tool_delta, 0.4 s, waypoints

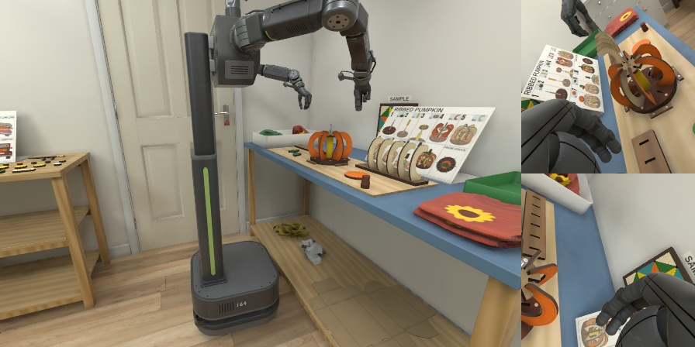R 421 25 1077, 9 100 -2, 37 -2 93, 20, tips 13 23 104, 20 56 105, 5 56 105, -9 34 56, -18 33 50. L 250 26 1465, 0 100 0, -59 0 81, 18, tips 13 -24 104, 20 -55 106, 6 -54 105, -8 -34 55, -18 -33 50. Base. Camera 1088, 0 28 96, 100 1 0

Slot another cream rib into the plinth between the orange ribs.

R450449569493493434501t500500500m500500500r500500499l500500500 L500500501500500500501t500500500m500500500r500499500l500500500 B500500500
